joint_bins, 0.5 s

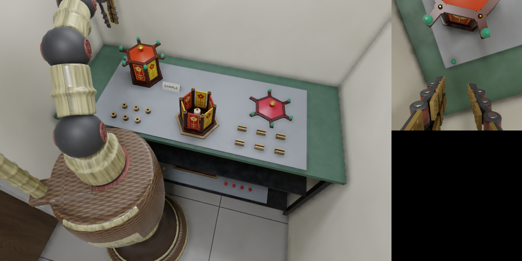R joints 2 50 30 22 0 77 128, 850 -30 273, 0 0 -100, -77 64 0, 33. Torso joints 338. Base. Camera -357 -231 1039, 52 -11 -84, -19 -98 2

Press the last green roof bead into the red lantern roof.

129 146 131 127 128 108 127 63 128 128 128 128
